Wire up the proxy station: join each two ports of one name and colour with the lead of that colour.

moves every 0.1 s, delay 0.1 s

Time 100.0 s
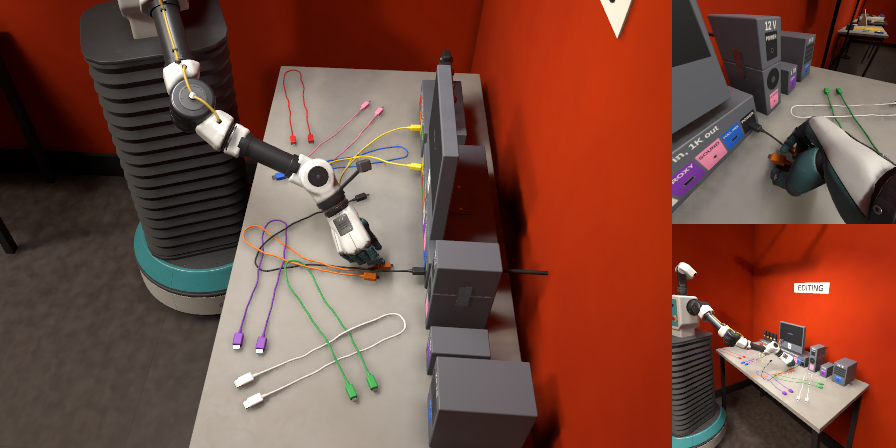C547 R525761473556583508514501401015t515526624i515568625m506543574r490540566l479539560e423700528

R500503494
R500501494
R499502497
R499504500
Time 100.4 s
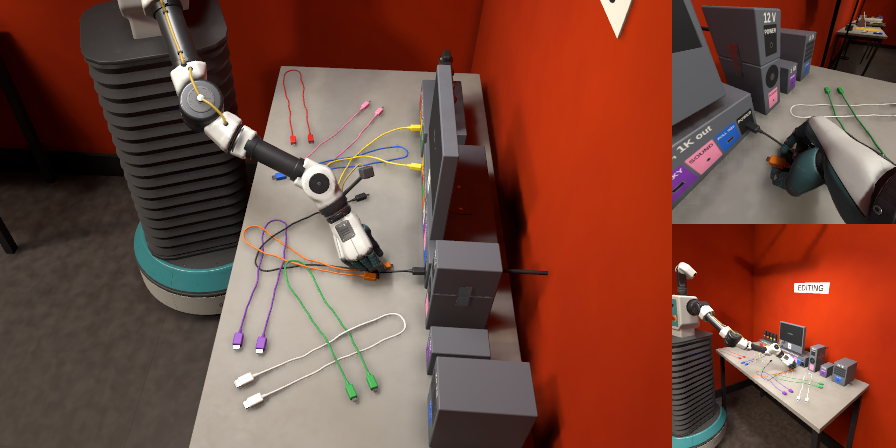C547 R526763470555583508513500401015t515526624i515568625m506543574r490540566l479539560e427703532

R499505502
R498505502
R498503502
hold
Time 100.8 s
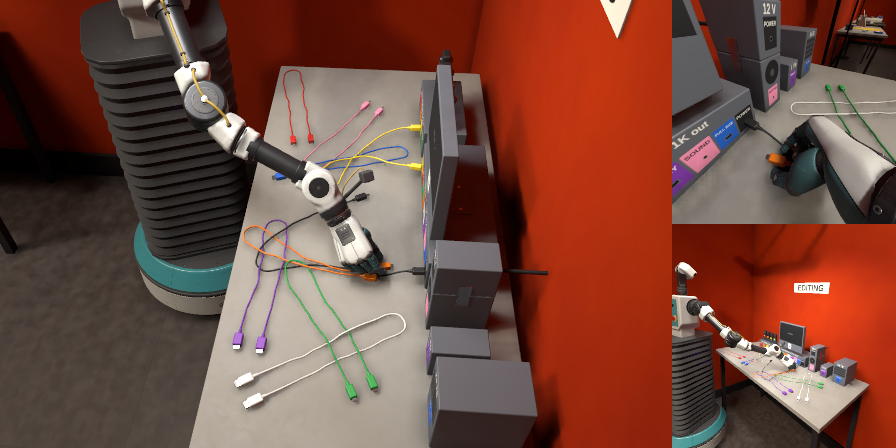C547 R526766470555583508513500401015t515526624i515568625m506543574r490540566l479539560e429704534

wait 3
Ri500500501
R498497502
hold
hold
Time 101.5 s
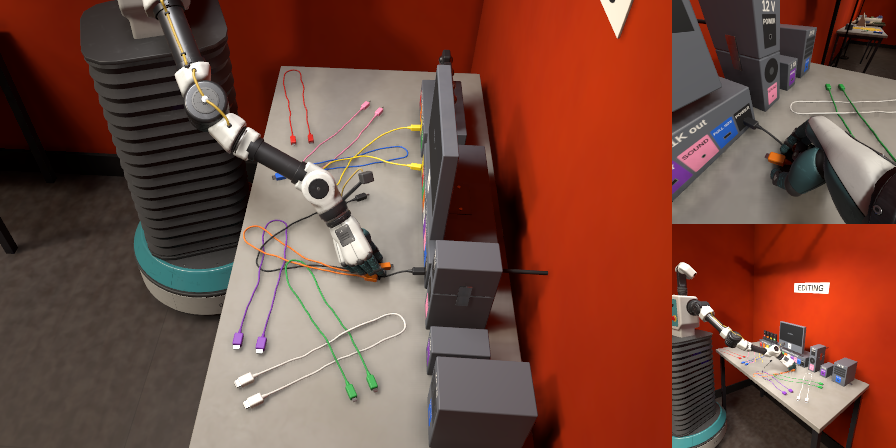C547 R526766470555583507513500401015t515526624i515568626m506543574r490540566l479539560e429705534

hold
Rt499504500i500492499
R499499502
Rt500504500i501493499
